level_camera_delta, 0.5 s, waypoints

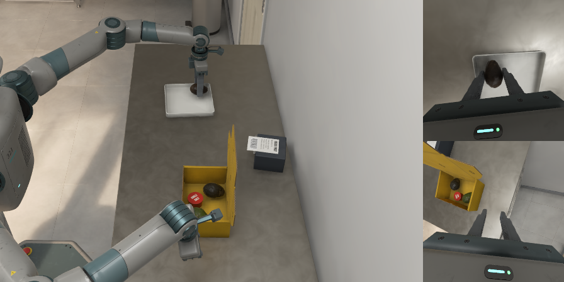R 5 1130 766, 17 91 37, 18 34 -92, 40. L -3 1283 1658, 0 100 0, 19 0 -98, 52. Base. Camera 1316, 3 69 72, 100 -4 0

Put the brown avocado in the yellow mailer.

R499500500 L511414388500504497498 B500500500
